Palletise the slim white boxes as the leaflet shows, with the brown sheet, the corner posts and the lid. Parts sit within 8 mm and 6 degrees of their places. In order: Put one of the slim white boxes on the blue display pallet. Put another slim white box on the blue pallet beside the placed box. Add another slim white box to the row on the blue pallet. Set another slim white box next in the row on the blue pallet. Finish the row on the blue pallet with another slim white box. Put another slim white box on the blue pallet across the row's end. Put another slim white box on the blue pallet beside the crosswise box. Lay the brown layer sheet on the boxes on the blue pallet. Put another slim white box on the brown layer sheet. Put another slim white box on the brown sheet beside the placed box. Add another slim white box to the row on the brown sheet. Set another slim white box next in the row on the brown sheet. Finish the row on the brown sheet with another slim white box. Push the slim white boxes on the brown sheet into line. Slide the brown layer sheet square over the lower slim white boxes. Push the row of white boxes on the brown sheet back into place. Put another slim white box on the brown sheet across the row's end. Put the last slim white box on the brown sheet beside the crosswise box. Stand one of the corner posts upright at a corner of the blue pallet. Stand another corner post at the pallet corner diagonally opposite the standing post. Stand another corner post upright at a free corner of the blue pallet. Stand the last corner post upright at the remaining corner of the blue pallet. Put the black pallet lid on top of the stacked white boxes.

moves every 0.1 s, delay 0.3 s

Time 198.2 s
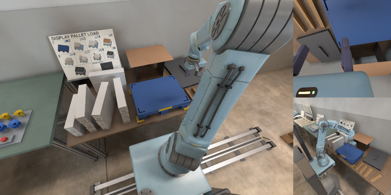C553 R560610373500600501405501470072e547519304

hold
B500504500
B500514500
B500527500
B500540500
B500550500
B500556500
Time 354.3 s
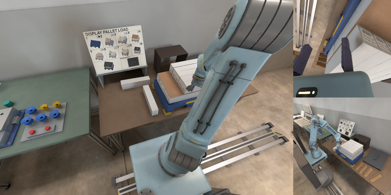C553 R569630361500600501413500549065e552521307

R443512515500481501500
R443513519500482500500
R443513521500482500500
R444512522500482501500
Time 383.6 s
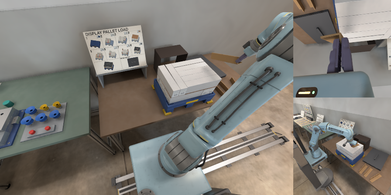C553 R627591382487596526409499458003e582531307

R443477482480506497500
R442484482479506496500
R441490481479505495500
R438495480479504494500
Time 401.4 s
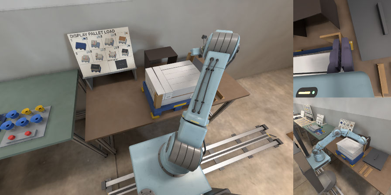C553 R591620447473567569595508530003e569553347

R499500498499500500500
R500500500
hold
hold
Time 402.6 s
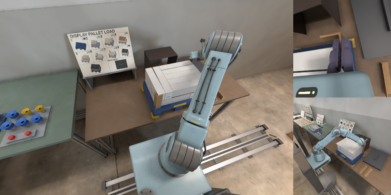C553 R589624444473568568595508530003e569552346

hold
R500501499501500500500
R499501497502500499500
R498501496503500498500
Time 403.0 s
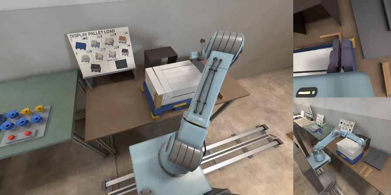C553 R589624444473568568595508530003e570552346

R497501496503500498500
R498501496502500499500
R498500496502500499500
R498501496503500498500
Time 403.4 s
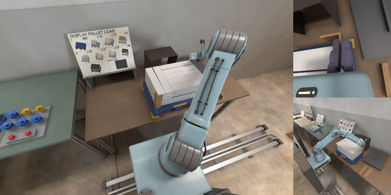C553 R589625443474566571595506530003e571551344

R498502496503500498500
R498502496503500499500
R498501496503500499500
hold
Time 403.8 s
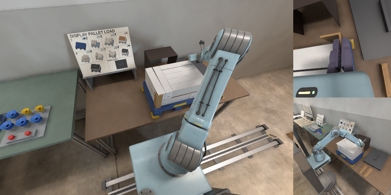C553 R588625441476564573595502530003e572549342

R499500499
hold
hold
R501500500500500500510
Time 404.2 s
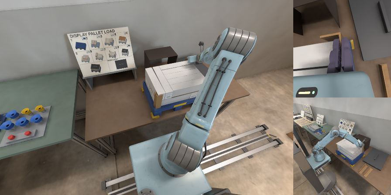C553 R587626440476562575595500530003e574548340

R501500501500500500507
hold
R500500500
hold
hold
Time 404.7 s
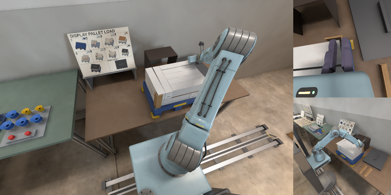C553 R588626440476562575595500530015e574548341

hold
hold
hold
R500488500
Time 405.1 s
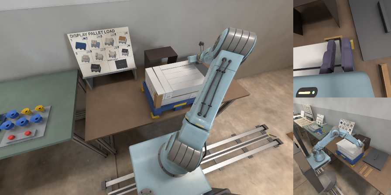C553 R588626440476562575595500530013e574548341

R501477499501499499500
R505477496502496494500
R511485492502492489500
R519495487503485481500
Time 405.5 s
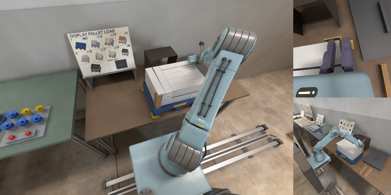C553 R588626440476562575595500530013e573547340

R526503481505479473505
R532509477506474468500
R534512475506472466500
R536515474505470465500
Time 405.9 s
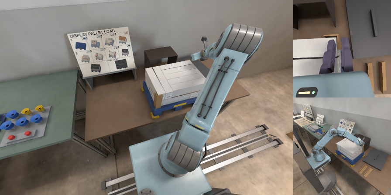C553 R592617437477563575589483542013e573544336

R536517473505469465500
R535519473505469466500
R536522473505468466500
R537525473504467467500
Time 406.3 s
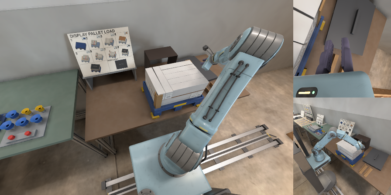C553 R607622426480567572546442567018e584545330

R537527473504467468500
R537530472504466468500
R537532472504465469500
R536534473504465470500
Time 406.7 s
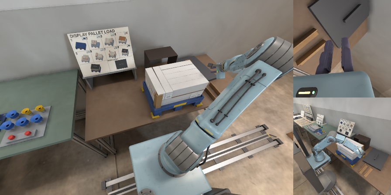C553 R623631415482571568478430568018e597550323

R536535474505465470500
R537538473505464470500
R536540474505465472500
R532542476505469475500
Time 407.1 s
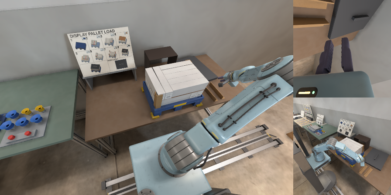C553 R639645403483575564421451536018e612560315

R526542481504474480500
R515535489502485488500
R505526496501494495500
R501512499
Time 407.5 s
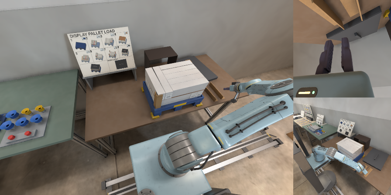C553 R655662392483578560402489486018e626576306

R500504500
hold
hold
R500513503
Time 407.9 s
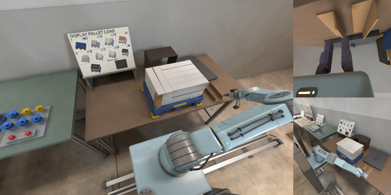C553 R659674389483578560404501472018e630586305

R499525505
R500530505
R501523502500500500494
R502513501
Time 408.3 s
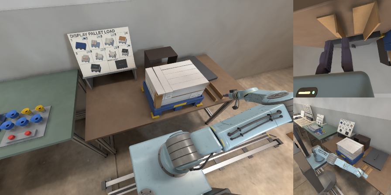C553 R659678390483578560404501472018e631588305

R502504501500500500484
R502500501
R502500501
hold
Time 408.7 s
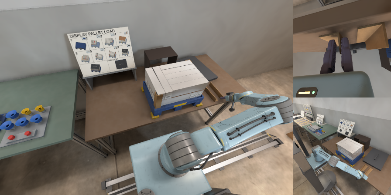C553 R660686391483578560404500472010e632596307

R501501500
hold
hold
R500487499
R499472498499499499500
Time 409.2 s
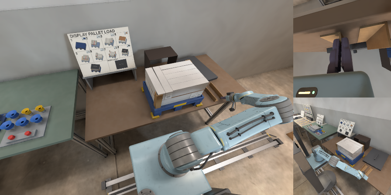C553 R660686391483578560404500472003e632597308

R495457490496495494500
R491449481492491490500
R488445474489487486500
R485445471487485484500
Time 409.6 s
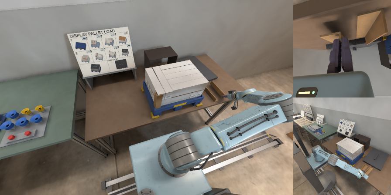C553 R660678390484580558404502471003e631592307

R482446471485484481500
R481444471484482478500
R479445473483481476500
R477447475482480474500
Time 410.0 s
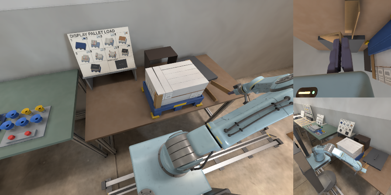C553 R654655379493590542414516452003e620565306

R473450480482479472500
R471454485482478472500
R471463492484478474500
R470470498486477475500
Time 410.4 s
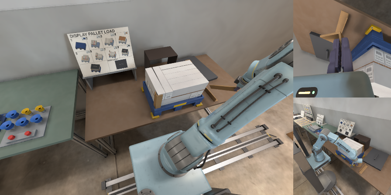C553 R644632368520596520441529425003e595538307

R470478502488478478500
R470486507490478481500e464489499
R471491510491478482500e472493498
R470496513493478484500e476496501
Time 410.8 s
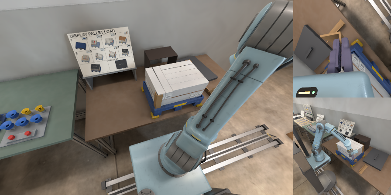C553 R631617365551585512481526405003e567525309

R468502516494479486500e477499507
R472510516495483490500e482502513
R481517511498491495500
R490516506
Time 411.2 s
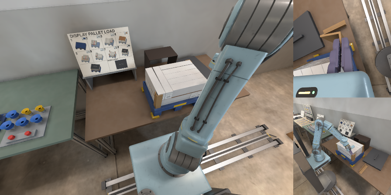C553 R618614369566572523518514403003e554521308

R497508502500499500500
hold
hold
hold
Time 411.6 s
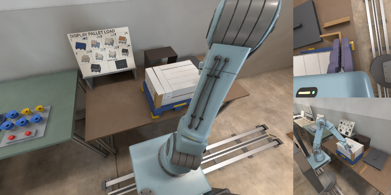C553 R611620373568568528530510405003e549523314

R495503503
R491506505500501500500
R491506505
R493505504
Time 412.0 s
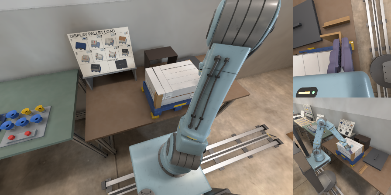C553 R611620373568568529530510405003e549523314

hold
hold
hold
R500500500
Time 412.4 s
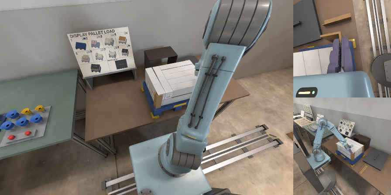C553 R607622375568568528530510405003e548524317

R500502500
R500505500
R500506500
R500505500500499500500
R500503500
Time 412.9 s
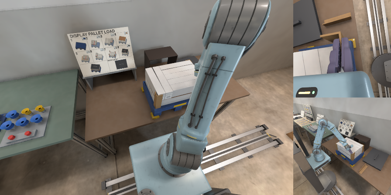C553 R607623375568568528530510405003e548524317

hold
hold
hold
R499500500
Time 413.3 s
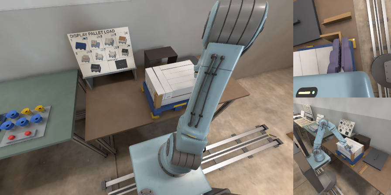C553 R607625375568568529530510405003e548525319

R497501501499500499500
R496502502499500498500
R496502503499500497500
R496501502498500498500
R496501502498500498500
R496501502499500497500
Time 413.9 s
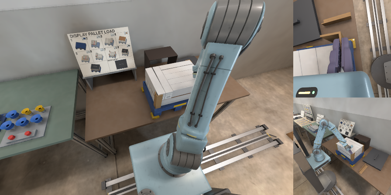C553 R606625376569567528530508405003e548526320

R496502502499500497500
R496502502499500497500
R496502502498500497500
R497501502
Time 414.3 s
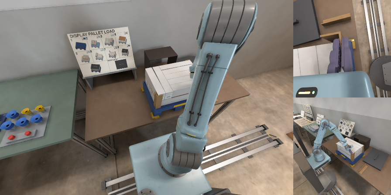C553 R604626377572564526530505405003e546527322

R499500501500500499500
hold
hold
R500500499500500500510
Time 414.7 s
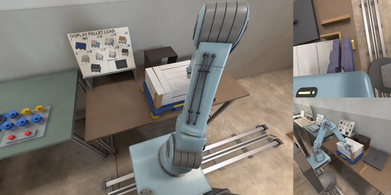C553 R603627378574562525530502405003e545528324

R500500499500500500507
hold
hold
hold
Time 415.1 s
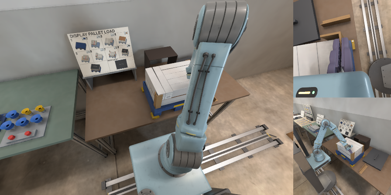C553 R603627378574562525531502405003e545528324

hold
hold
hold
hold
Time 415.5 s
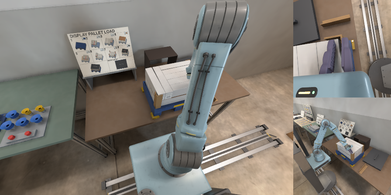C553 R603627377574562525531502405013e545528324

hold
R500488500
R501478500500501500500
R504478499500505502500
